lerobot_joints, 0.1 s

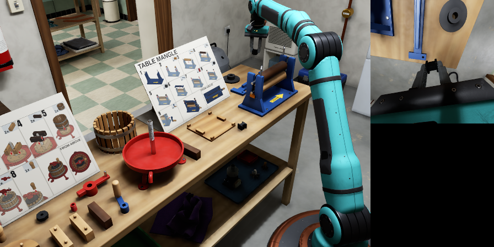R joints 33 29 62 0 88 33, 803 -481 136, 0 0 -100, 92 40 0, 26. Base. Camera -119 894 765, 61 -57 -55, -70 -71 -4
{"j1.pos": 33.0, "j2.pos": 29.3, "j3.pos": 62.4, "j4.pos": 0.1, "j5.pos": 87.9, "j6.pos": 33.3, "grip.pos": 24, "forward.pos": 0.0, "left.pos": 0.0, "turn_left.pos": 0.0}

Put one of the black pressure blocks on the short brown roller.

{"j1.pos": 34.3, "j2.pos": 22.2, "j3.pos": 67.4, "j4.pos": 0.2, "j5.pos": 90.1, "j6.pos": 16.5, "grip.pos": 1, "forward.pos": 0.0, "left.pos": 0.0, "turn_left.pos": 0.0}
